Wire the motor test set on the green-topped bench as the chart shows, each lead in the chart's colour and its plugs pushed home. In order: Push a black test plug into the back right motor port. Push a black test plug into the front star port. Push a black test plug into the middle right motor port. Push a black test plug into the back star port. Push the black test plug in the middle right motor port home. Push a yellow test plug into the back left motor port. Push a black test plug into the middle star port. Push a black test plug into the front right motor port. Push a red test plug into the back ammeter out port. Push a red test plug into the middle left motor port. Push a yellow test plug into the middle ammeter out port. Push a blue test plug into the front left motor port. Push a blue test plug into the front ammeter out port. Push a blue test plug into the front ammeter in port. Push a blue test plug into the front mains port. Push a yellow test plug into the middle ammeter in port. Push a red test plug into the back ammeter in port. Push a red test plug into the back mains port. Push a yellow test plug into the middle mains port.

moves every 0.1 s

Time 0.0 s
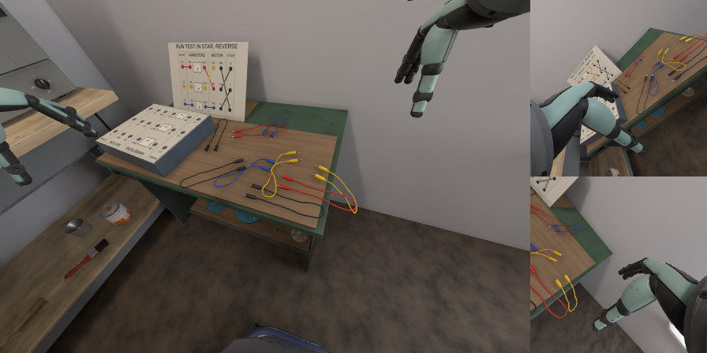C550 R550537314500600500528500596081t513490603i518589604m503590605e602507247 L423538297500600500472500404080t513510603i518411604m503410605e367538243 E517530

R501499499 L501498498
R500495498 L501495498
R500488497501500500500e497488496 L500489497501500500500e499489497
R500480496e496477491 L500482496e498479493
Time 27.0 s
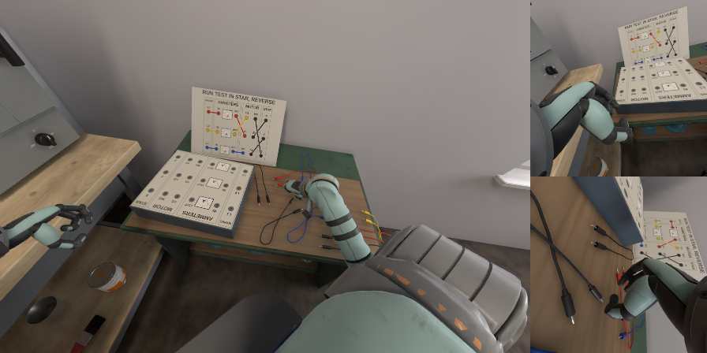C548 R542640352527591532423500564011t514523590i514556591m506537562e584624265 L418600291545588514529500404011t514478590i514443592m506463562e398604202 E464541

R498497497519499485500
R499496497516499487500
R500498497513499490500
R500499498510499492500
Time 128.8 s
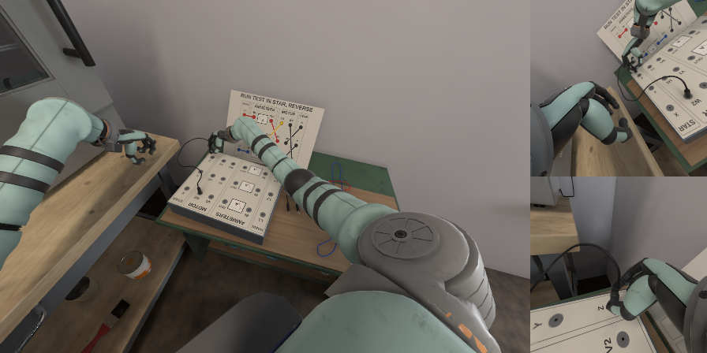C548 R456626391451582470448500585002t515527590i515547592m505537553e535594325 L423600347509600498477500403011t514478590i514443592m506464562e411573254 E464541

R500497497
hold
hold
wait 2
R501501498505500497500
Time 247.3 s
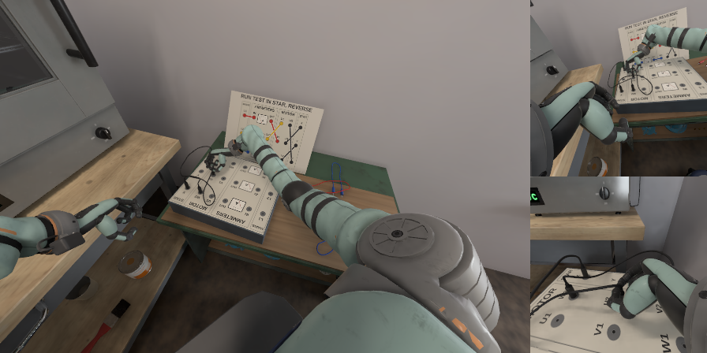C548 R462628365468570436412503548000t516532588i516543588m505536554e534601322 L441600296547588509518500402011t514478590i514443592m506464562e393596212 E464541

R506509502i500498500
Rt499503500i500499501m500501499
Rt498502500
R504509501i500499502
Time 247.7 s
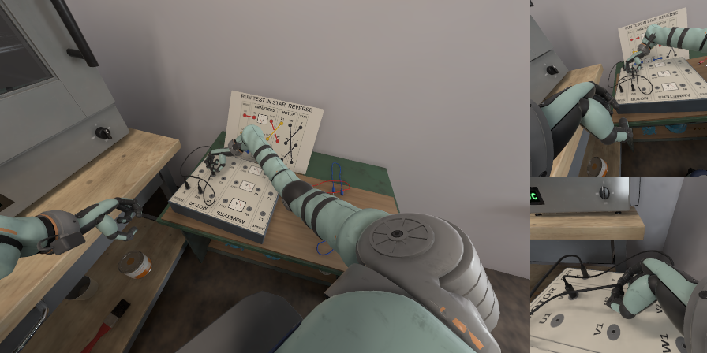C548 R462629365468570436412503548000t517531589i517542588m505538553e535601322 L441600296547588509518500402011t514478590i514443592m506464562e393596212 E464541

R503509500m500500501
R503509499t498502500i499500502
R502509498
R502510498t498501500m500499501
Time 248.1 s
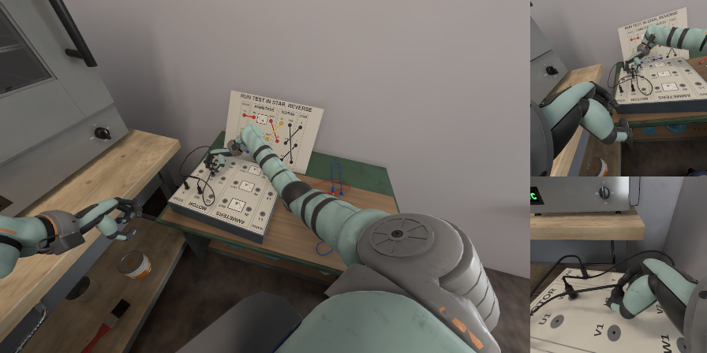C548 R461628365468570436412503548000t517531589i517542588m505538553e534601321 L441600296547588508518500402011t514478590i514443592m506464562e393596212 E464541

R502510497m500499502
hold
Rt498502500
Rt498503500m500501500
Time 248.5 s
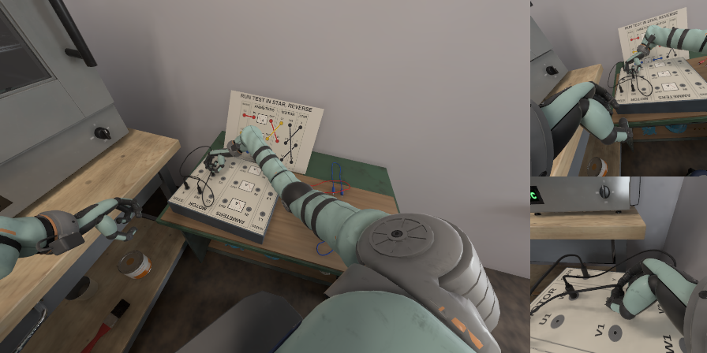C548 R461629364468570436412503548000t517530589i517542588m505537555e534601321 L441599295547588508518500402011t514478590i514443592m506464562e393596211 E464541

hold
hold
hold
Rt498501500
R501499500500500500500m500500501
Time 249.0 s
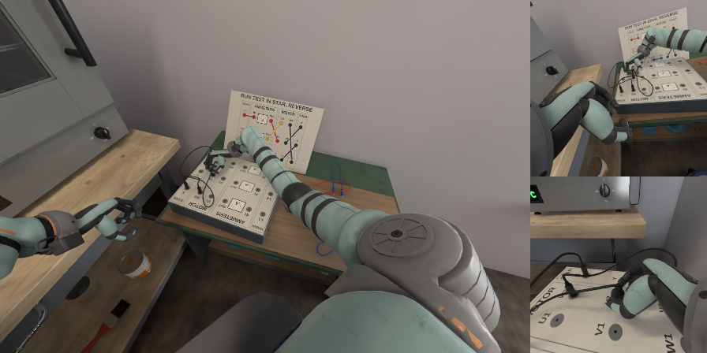C548 R461630364468570436412504548000t517531589i516542589m505538555e535602320 L441599295547588508518500402011t514478590i514443592m506464562e393596211 E464541

hold
Rt499502500
hold
hold
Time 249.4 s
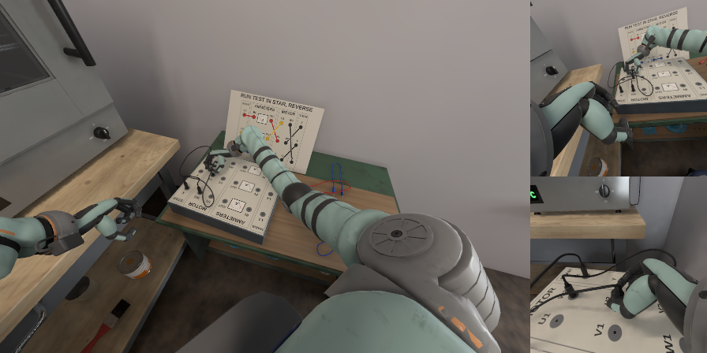C548 R461629364468570436412504548000t516531590i516543590m505537555e535602320 L441599295547588508518500402011t514478590i514443592m506464562e393596210 E464541

R501498499
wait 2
Rt499503499i500499500
R501498499
hold
Ri500498500
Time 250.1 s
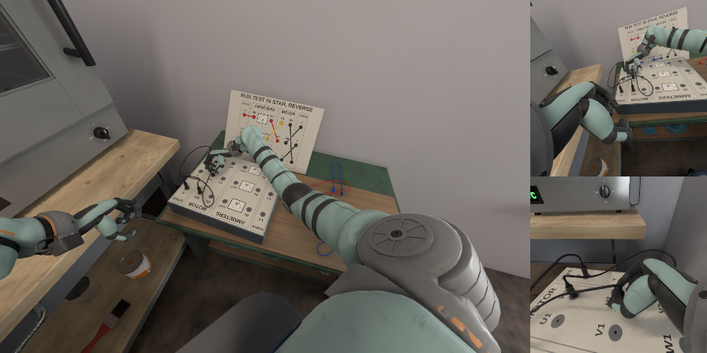C548 R461629363468570436412504548000t516532590i516542591m505537555e535602319 L441599295547588508518500402011t514478590i514443592m506464562e393595210 E464541

hold
Rm500499501
R501502499t499500499i500501500m500500501
R502506499t499496500i499508501m500501503
R502506499499500500500t499492501i498514501m500501504
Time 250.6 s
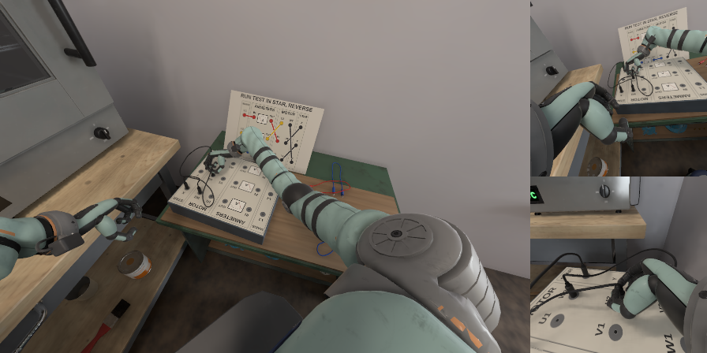C548 R461630363467570436412503548000t516531590i516542590m505537557e535602320 L441599295547588508518500402011t514478590i514443592m506464562e393596211 E464541

R502505499t498491502i498514502
Rt499492501i499509500m500500502
Rt499497500m500500502
Ri500501500m500499503
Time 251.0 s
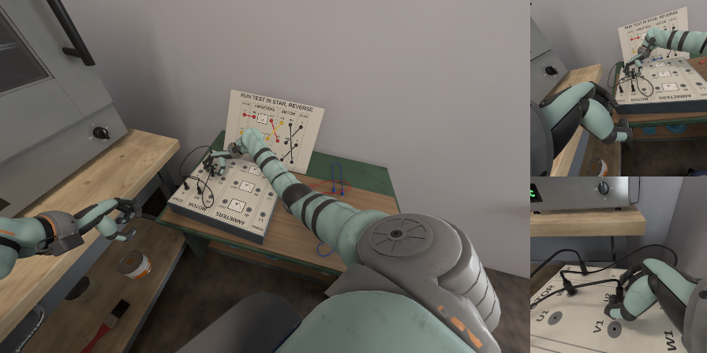C548 R462631363468569435412504548013t514522591i514557591m505538561e535602319 L441599295547588508518500402011t514478590i514443592m506464562e393595210 E464541

Rm500499502
hold
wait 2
R501498499
R504491505
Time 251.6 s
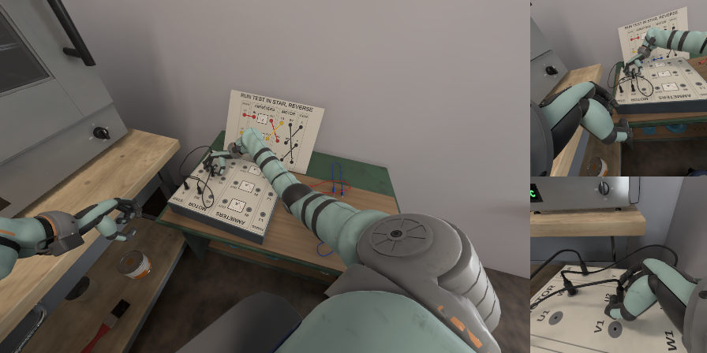C548 R462631363468569435412504548012t514522591i514557592m505537562e535602319 L441599295547588508518500402011t514478590i514443592m506464562e393595210 E464541

R508482513
R516470513504502498500
R525462507509505495500
R538469496512506493500
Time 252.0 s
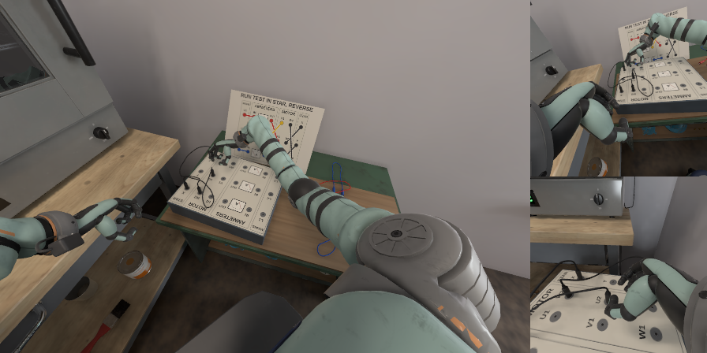C548 R469620368468575442415504552012t514522591i514557592m505537562e541600322 L441599295547588508518500402011t514478590i514443592m506464562e393595210 E464541

R550483487513507492500
R556493483512507492500e552518482
R557497482511506492500e550513480
R556498482510506491500e549508479
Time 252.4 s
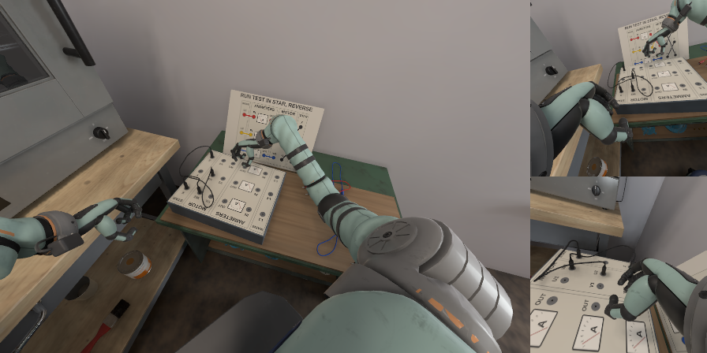C548 R492616363472588462421502562012t514522591i514557592m505537562e564608314 L441599295547588508518500402011t514478590i514443592m506464562e393596210 E464541

R556498483510507491500e547504477
R556499483510506491500e546501475
R556499483510506490500e543499473
R556498482510507489500e540498470
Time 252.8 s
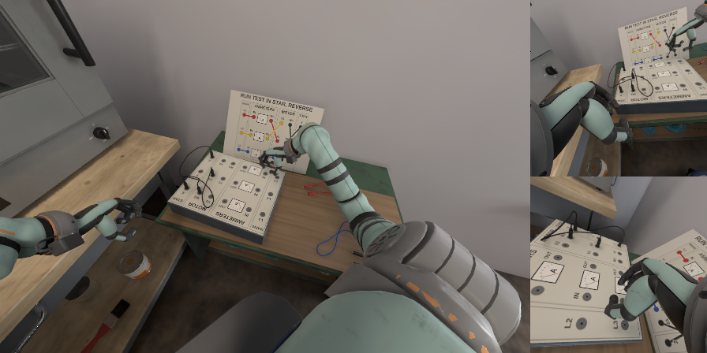C548 R517616356482596480429502570012t514522591i514557592m505537562e585609302 L441599295547588508518500402011t514478590i514443592m506464562e393596210 E464541

R556498482509507489500e537496468
R556499483509507489500e534496465
R556499483509507488500e530496463
R556499483508507488500e525497461
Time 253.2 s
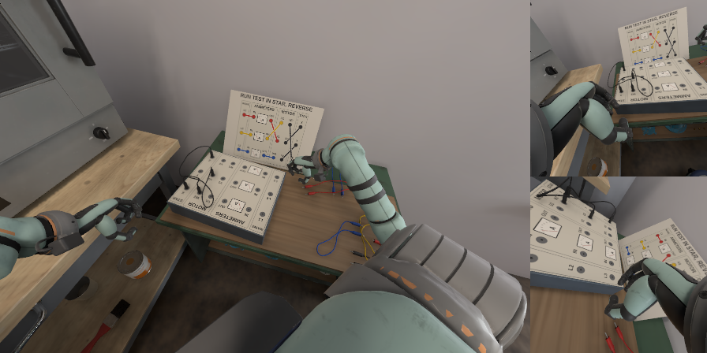C548 R539616351494600494436501577012t514522591i514557592m505537562e600608286 L441599295547588508518500402011t514478590i514443592m506464562e392596210 E464541

R555499483508507488500e520498458
R555500483508507488500e515498456
R556500483508507487500e510499456
R556499483508507486500e505500457
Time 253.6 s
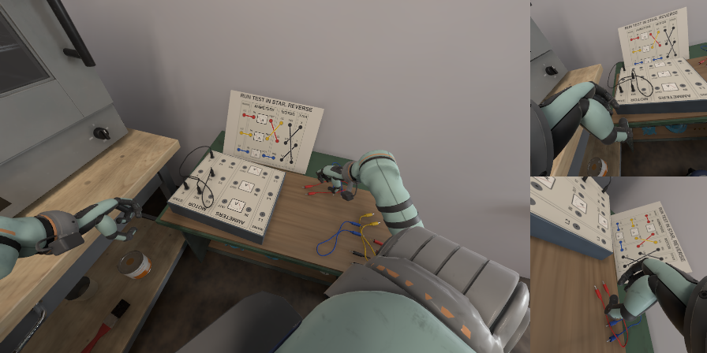C548 R567616343514599508446501584012t514522591i515557592m505537562e607608266 L441599295547588508518500402011t514478590i514443592m506464562e392596210 E464541

R556499483507508487500e501501457
R556500483507508487500e496501458
R556501483506508486500e493501461
R555503483506508485500e488503464
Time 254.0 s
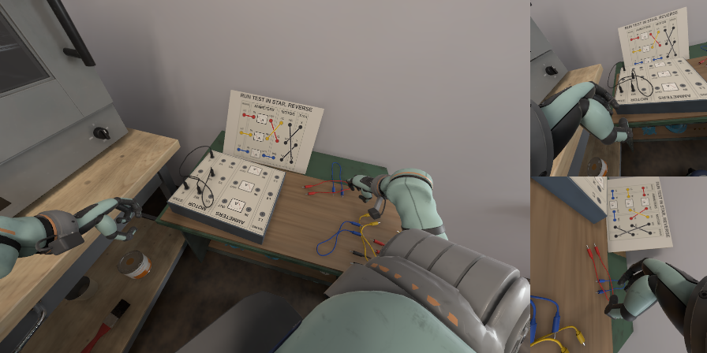C548 R592616337534593516457501590012t514522591i515557592m505537562e606608248 L440599295547588508518500402011t514478590i514443592m506464562e392596211 E464541

R554507484506508485500e483506466
R545521486506508486500e474512470
R534537489505507487500e473510471
R524540492504506488500e484501474
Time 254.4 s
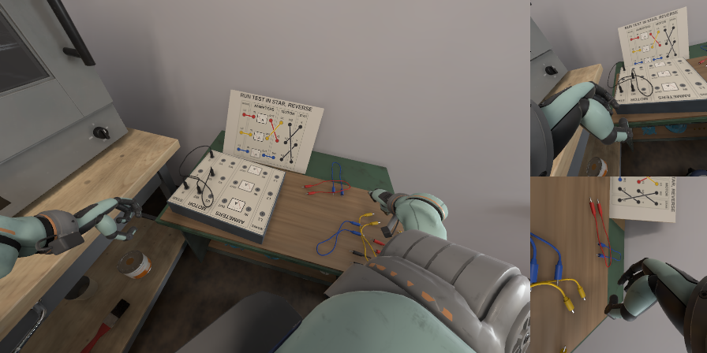C548 R612625332553583518467500594012t514522591i515557592m505537562e597611234 L441599295547588508518500402011t514478590i514443592m506464562e392596211 E464541

R519535493503505490500e493495480
R515528494502504492500e497495487
R511521495502503494500e500495492
R506512496
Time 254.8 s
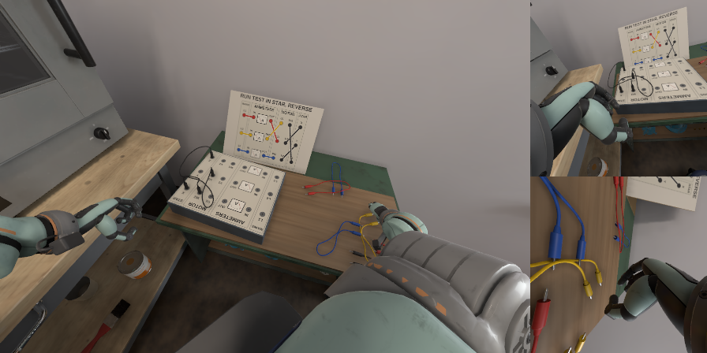C548 R619638330564575517473500596012t514522591i515557592m505537562e595609228 L440600295546588508518500402011t514478590i514443592m506464562e392596211 E464541

hold
R500499499
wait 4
R500499500
hold
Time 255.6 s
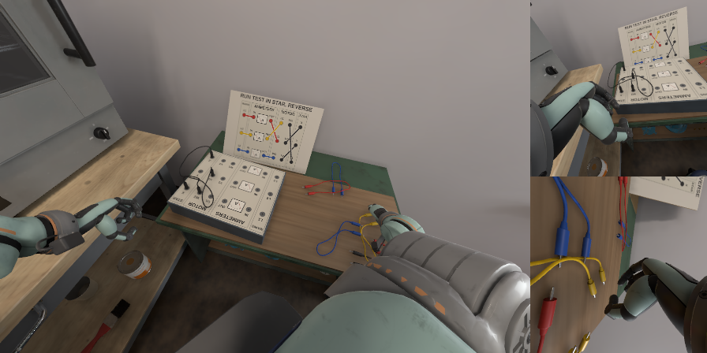C548 R620639330564575518474500596012t514522591i515557592m505537562e595609228 L440599295547588508518500402011t514478590i514443592m506464562e392596211 E464541

hold
R502508499500500501500e504497500
R504518500e508494501
R505522500499500502500
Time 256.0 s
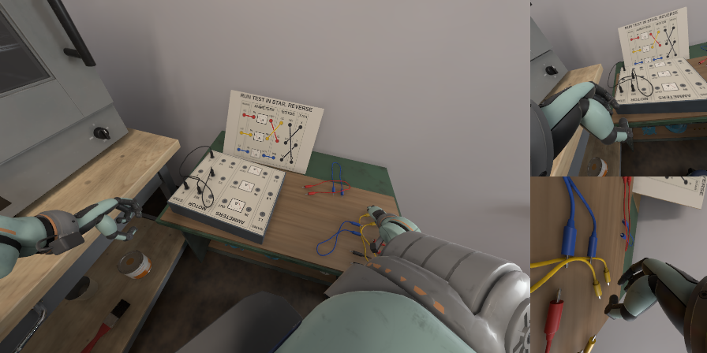C548 R621644330564575517474500596012t514522591i515557592m505537562e597608228 L440599295547588508518500402011t514478590i514443592m506464562e393596211 E464541

R504522499
R501518499500500501500
R500512499e500501502
R500506499e503498501
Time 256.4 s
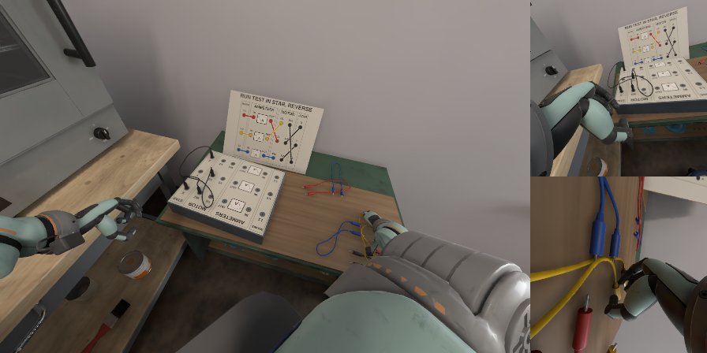C548 R621652330563576517474500596012t514522591i514557592m505537562e596609229 L440600295547588508518500402011t514478590i514443592m506464562e392596211 E464541

hold
Rt501500500
Ri500499500
Rt501502500i500497500
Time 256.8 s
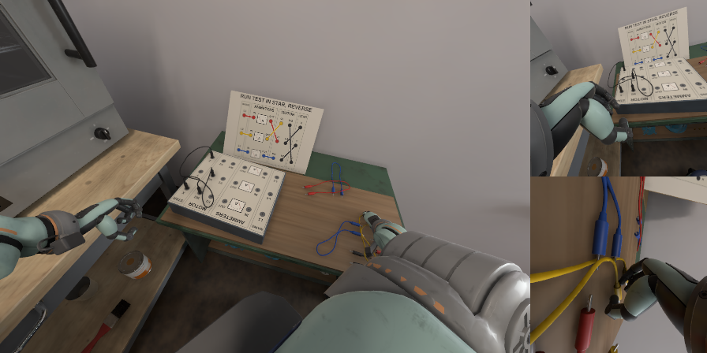C548 R621652331562576517474500596012t513522591i514557591m505537562e597608229 L440600296547588508518500402011t514478590i514443592m506464562e393596211 E464541

Rt501505500i500495500
hold
Ri501495500
Ri501494500
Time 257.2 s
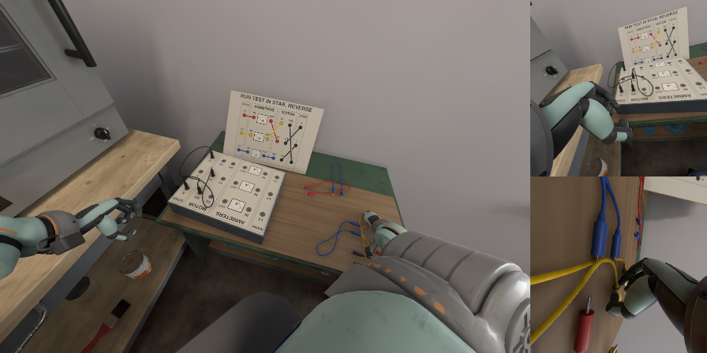C548 R621652331562576517474500596007t514526591i514555592m505537562e597608229 L440600296547588508518500402011t514478590i514443592m506464562e393596211 E464541

hold
Rt501501500i501494500
Rt500502500i501493499
Rt500502500
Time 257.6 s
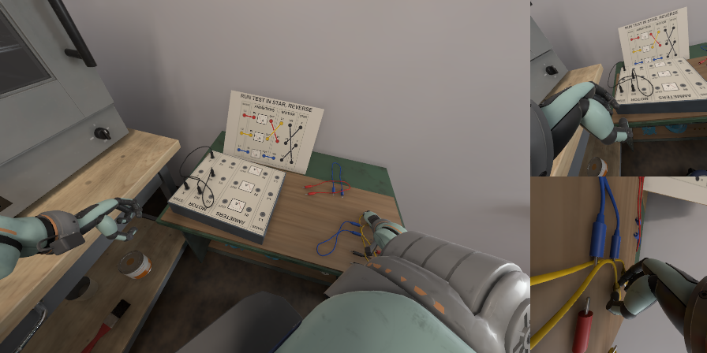C548 R621652331562576517474500596005t515528591i514554593m505537562e597608229 L441600295547588508518500402011t514478590i514443592m506464562e393596211 E464541

Ri501493499
Rt500503500i501493499
Ri501493499
Rt500503500i501492498
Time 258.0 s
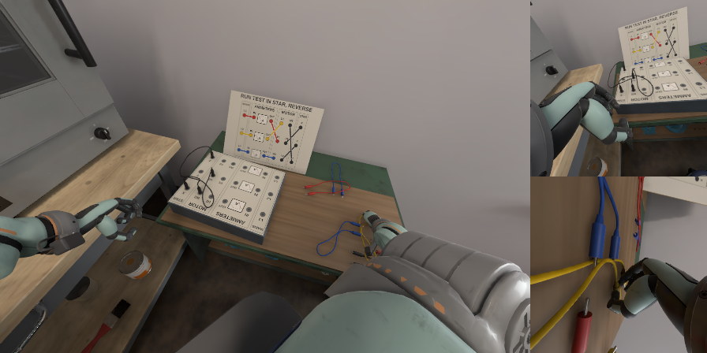C548 R621652331562576518473499596002t514530591i514553594m505537562e597608229 L441600295547588508518500402011t514478590i514443592m506464562e393596211 E464541

Rt500498500
Rt500499499i501495497
Rt501504497i502492495m500500498
Rt501508495i502488493m500500497
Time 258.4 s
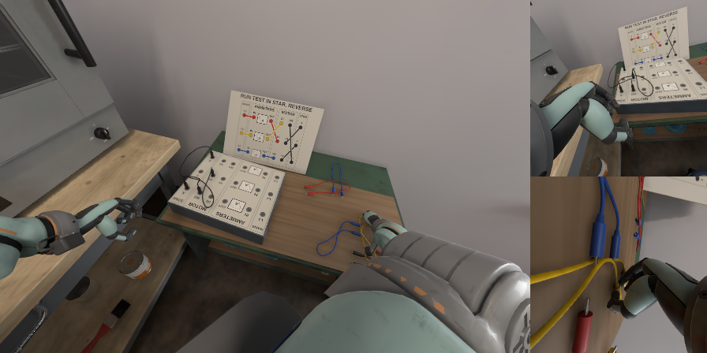C548 R621652331562576517474500596001t514530590i515552592m505537562e597608229 L441600295547588508518500402011t514478590i514443592m506464562e393596211 E464541

Rt501509495i502488494
Rm500500497
Rt501508496
Rm500500497
hold
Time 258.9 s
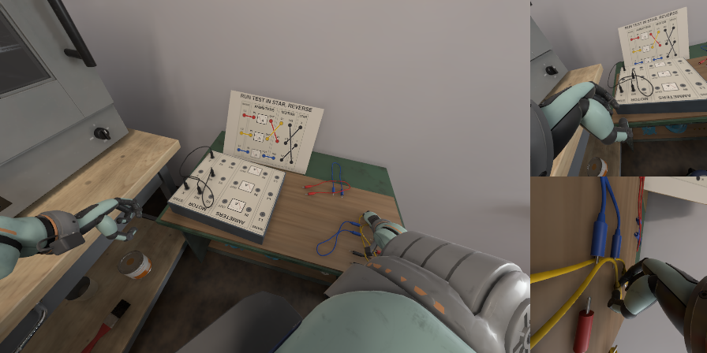C548 R621652331562576517474500596001t515531590i515551592m505537557e597608229 L440600295547588508518500402011t514478590i514443592m506464562e393596211 E464541

hold
R500488498499500501500m500500498
R498473498499499503500
R490459500498496508500t501508496i502491496m500500498
